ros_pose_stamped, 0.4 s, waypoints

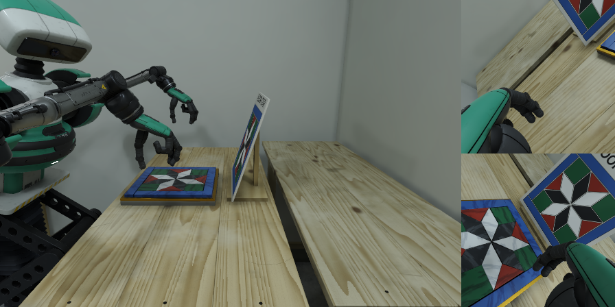R 420 -53 923, -1 -1 -100, 86 51 -1, 60, tips 15 9 124, 24 84 125, 6 84 125, -10 40 65, -21 39 59. L 410 430 954, 0 0 -100, -98 17 0, 60, tips 15 -9 124, 24 -84 125, 7 -85 126, -10 -40 66, -21 -39 59. Base. Camera 616 -785 1155, -1 96 -27, 100 1 0
right_pose: {position: {x: 0.4202, y: -0.0528, z: 0.9231}, orientation: {x: -0.494, y: -0.870, z: 0.004, w: 0.002}}
right_gripper: {position: 0.0597}
right_thumb: {thumb_x: 0.0148, thumb_y: 0.0091, thumb_z: 0.1241}
right_index: {index_x: 0.0241, index_y: 0.0837, index_z: 0.1253}
right_middle: {middle_x: 0.0065, middle_y: 0.0840, middle_z: 0.1253}
right_ring: {ring_x: -0.0096, ring_y: 0.0401, ring_z: 0.0655}
right_little: {little_x: -0.0210, little_y: 0.0387, little_z: 0.0592}
left_pose: {position: {x: 0.4095, y: 0.4298, z: 0.9540}, orientation: {x: -0.643, y: 0.766, z: 0.000, w: 0.000}}
left_gripper: {position: 0.0602}
left_thumb: {thumb_x: 0.0152, thumb_y: -0.0091, thumb_z: 0.1243}
left_index: {index_x: 0.0240, index_y: -0.0841, index_z: 0.1254}
left_middle: {middle_x: 0.0066, middle_y: -0.0845, middle_z: 0.1255}
left_ring: {ring_x: -0.0100, ring_y: -0.0399, ring_z: 0.0658}
left_little: {little_x: -0.0212, little_y: -0.0389, little_z: 0.0592}
base: {forward: 0.0000, left: 0.0000, turn_left: 0.000}

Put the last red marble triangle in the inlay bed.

right_pose: {position: {x: 0.4130, y: -0.1349, z: 0.9354}, orientation: {x: -0.377, y: -0.926, z: 0.002, w: 0.001}}
right_gripper: {position: 0.0595}
right_thumb: {thumb_x: 0.0149, thumb_y: 0.0090, thumb_z: 0.1241}
right_index: {index_x: 0.0241, index_y: 0.0839, index_z: 0.1253}
right_middle: {middle_x: 0.0065, middle_y: 0.0841, middle_z: 0.1253}
right_ring: {ring_x: -0.0096, ring_y: 0.0402, ring_z: 0.0657}
right_little: {little_x: -0.0207, little_y: 0.0389, little_z: 0.0588}
left_pose: {position: {x: 0.4095, y: 0.4297, z: 0.9542}, orientation: {x: -0.643, y: 0.766, z: 0.000, w: 0.001}}
left_gripper: {position: 0.0600}
left_index: {index_x: 0.0240, index_y: -0.0843, index_z: 0.1254}
left_middle: {middle_x: 0.0066, middle_y: -0.0848, middle_z: 0.1255}
left_ring: {ring_x: -0.0100, ring_y: -0.0403, ring_z: 0.0656}
left_little: {little_x: -0.0210, little_y: -0.0390, little_z: 0.0586}
base: {forward: 0.0000, left: -0.0001, turn_left: 0.000}
